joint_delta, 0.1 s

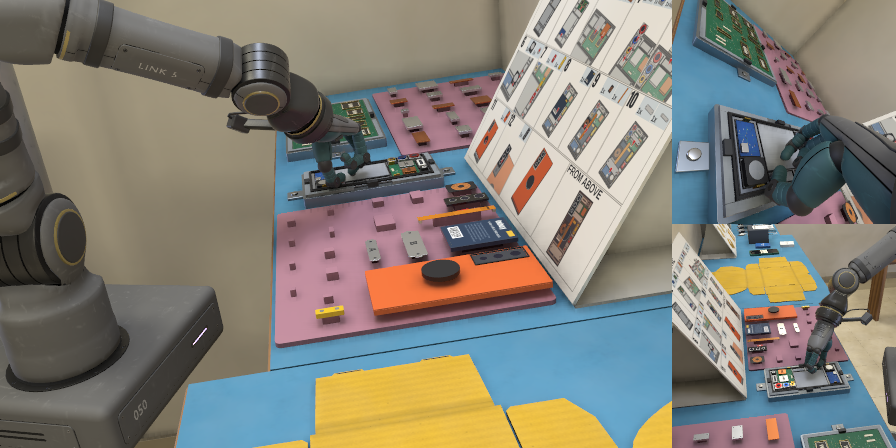R joints -98 -17 -68 125 26 27 -59, 375 240 18, 6 13 -99, 41 90 15, 3, tips 15 29 89, 15 52 92, 5 36 62. Torso joints 367. Base. Camera 667 -633 352, -32 86 -39, 95 28 -14

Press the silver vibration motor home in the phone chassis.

R522508523487492511524505t499494504i500501500m500500500 B500500500
